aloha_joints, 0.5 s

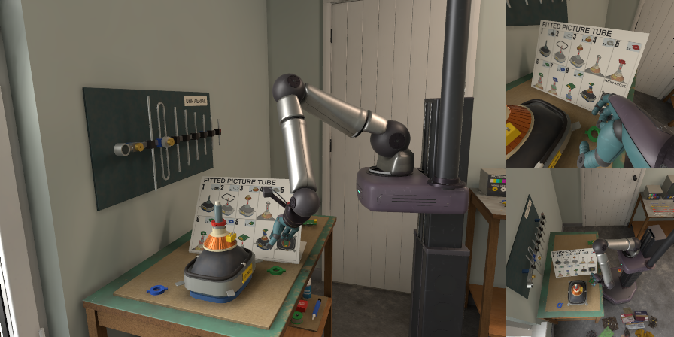R joints -13 63 35 116 88 -78 37, 428 132 124, 52 1 -85, 2 -100 0, 35, tips 16 13 111, 15 81 112, 6 44 75, -10 40 66, -22 39 59. Torso joints 819. Base. Camera 243 1130 552, 22 -96 -18, -98 -22 -3
[-0.225, 1.102, 0.615, 2.022, 1.529, -1.354, 0.639, 0.36, 0.016, 0.013, 0.111, 0.015, 0.081, 0.112, 0.006, 0.044, 0.075, -0.010, 0.040, 0.066, -0.022, 0.039, 0.059, 0.819, 0.000, 0.000, 0.000]

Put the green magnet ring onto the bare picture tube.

[-0.249, 1.300, 0.567, 1.941, 1.563, -1.364, 0.845, 0.36, 0.015, 0.013, 0.111, 0.015, 0.081, 0.112, 0.006, 0.043, 0.075, -0.010, 0.041, 0.065, -0.021, 0.039, 0.059, 0.821, 0.000, 0.000, 0.000]
